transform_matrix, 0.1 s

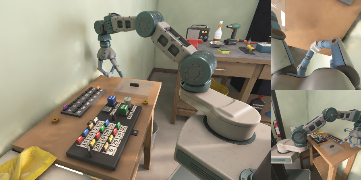R 724 41 48, 0 0 -100, 100 3 0, 160, tips 0 -126 136, 21 0 155, 0 94 157, -21 0 155. Base. Camera 20 482 387, 63 -60 -50, -69 -72 -2
matrix: -0.035 0.999 -0.001 0.724 0.999 0.035 -0.003 0.041 -0.003 -0.001 -1.000 0.048; gripper: 0.160; thumb: 0.000 -0.126 0.136; index: 0.021 0.000 0.155; middle: 0.000 0.094 0.157; ring: -0.021 0.000 0.155
base: 0.000 0.000 0.000

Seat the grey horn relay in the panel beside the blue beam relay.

matrix: 0.000 1.000 -0.001 0.716 1.000 0.000 -0.003 0.047 -0.003 -0.001 -1.000 0.088; index: 0.004 0.000 0.146; ring: -0.003 0.000 0.146
